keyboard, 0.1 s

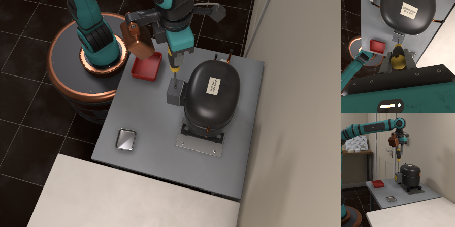R -2 555 371, 0 100 0, 29 0 -96, 31. Camera 864, -2 93 37, 100 3 0

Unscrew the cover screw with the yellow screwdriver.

> a1 q12 x10
